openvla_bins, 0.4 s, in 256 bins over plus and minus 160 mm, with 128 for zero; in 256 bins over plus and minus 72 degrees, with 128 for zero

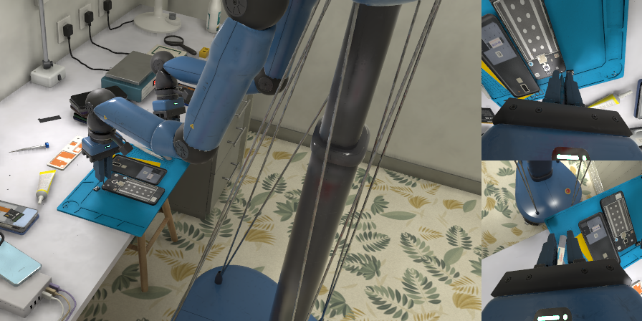R -199 -60 1602, 10 98 19, -49 22 -85, 22. L -372 37 1467, -13 80 59, -72 33 -61, 13. Base. Camera 989, 13 -80 -59

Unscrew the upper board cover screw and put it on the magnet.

128 128 128 128 128 128 59 129 128 128 116 196 178 34 128 128 128
